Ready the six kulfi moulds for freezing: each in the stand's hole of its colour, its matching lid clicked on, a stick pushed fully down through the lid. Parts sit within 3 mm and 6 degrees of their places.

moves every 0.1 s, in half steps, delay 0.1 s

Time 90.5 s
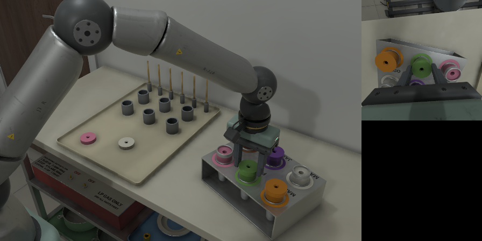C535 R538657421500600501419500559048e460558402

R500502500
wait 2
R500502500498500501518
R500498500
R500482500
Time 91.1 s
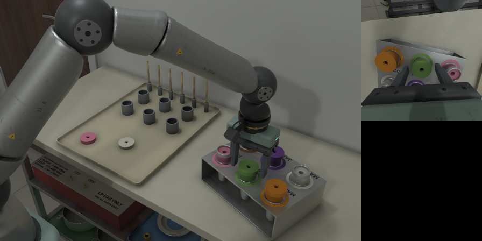C535 R538658421500600500419500559066e460558402

R498460501
R491436505
R477422513
R448448530
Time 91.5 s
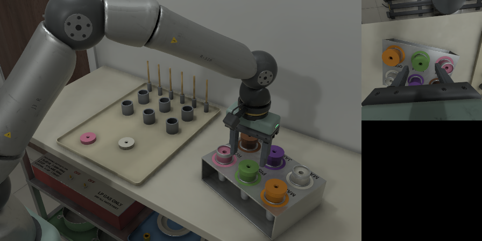C535 R537647422500600500419500559066e457555401

R422488546
R409514553
R409524553
R409526553
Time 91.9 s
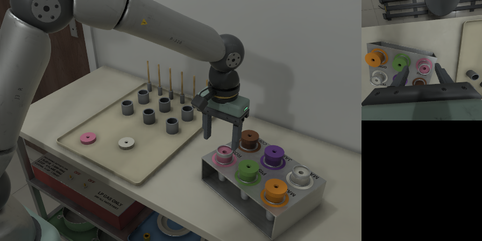C535 R519644432500600500419500559066e445548402

R409526553
R409526553
R409526553
R409526553
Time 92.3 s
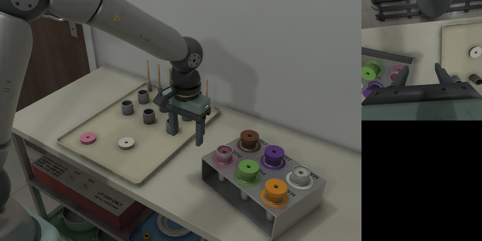C535 R499650444500600500419500559066e435543404

R409526551
R411526551
R409526553
R409526553
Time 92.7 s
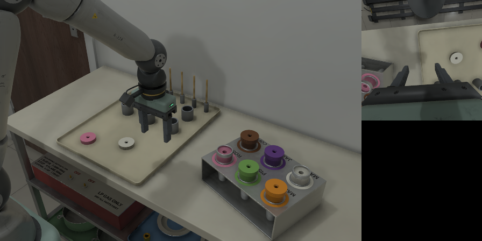C535 R478656455500600500419500559066e428542406

R411526553
R409526553
R409526551
R409526551
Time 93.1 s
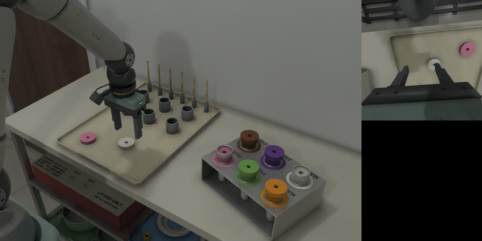C535 R458662467500600500419500559066e422542411

R411526553
R409526553
R411528551
R424530545
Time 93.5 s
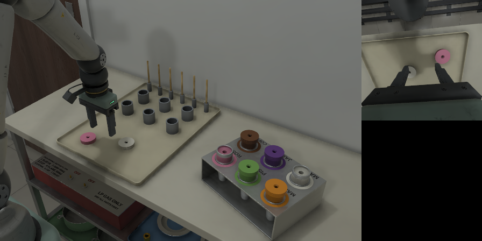C535 R438668479500600499419500559066e418544419

R438532537
R459530524
R479522512
R493512504
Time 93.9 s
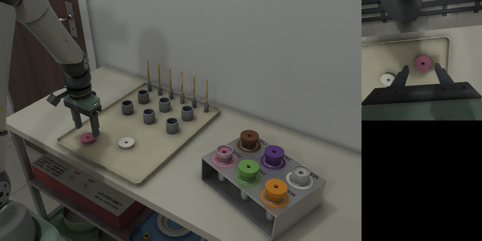C535 R426675486500600499419500559066e414547427

hold
hold
hold
R500512500
R500526500
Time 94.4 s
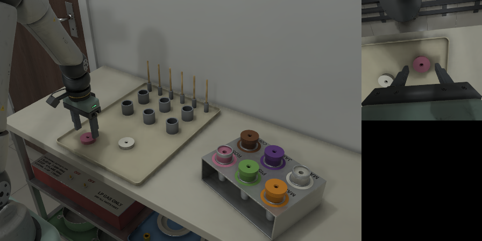C535 R425676486500600500419500559066e414548429

R500530500
R500524500
R500514500
R500506500
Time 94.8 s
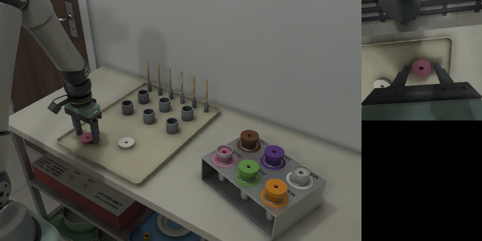C535 R425682486500600500419500559066e415551432

hold
hold
R500498500500500500460
R500498500500500500460
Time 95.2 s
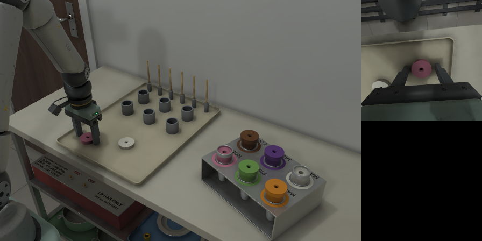C535 R425682486500600500419500559066e415551433

R500500500500500500460
R500500500500500500490
R500498500500500500490
R500486500500500500490
R502466499
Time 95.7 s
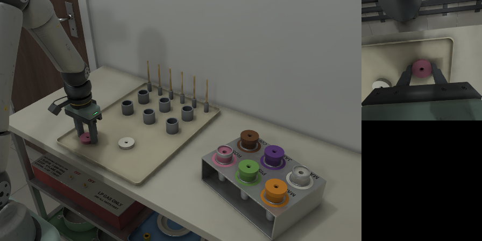C535 R425682486500600500419500559048e415551433

R504440499
R513422494
R538430481
R568450468
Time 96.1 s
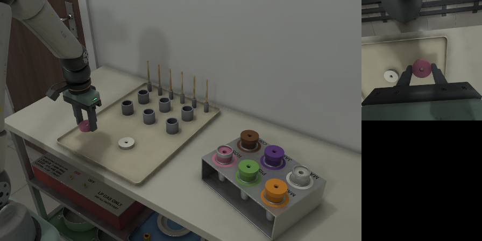C535 R427668485500600500419500559048e414546424

R584468461500500500500
R589480455
R591486455
R592486457
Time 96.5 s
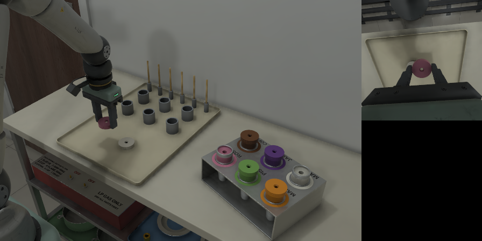C535 R446661476500600500419500559048e417542415

R590486457
R589486455
R592486457
R592484457
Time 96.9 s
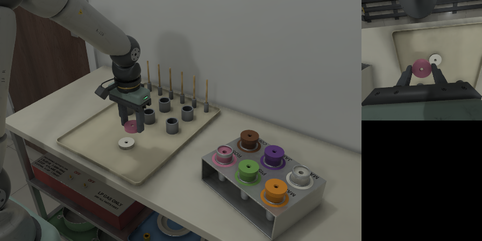C535 R467658466500600500419500558048e423542411

R591484455
R591484455
R592486457
R590486457
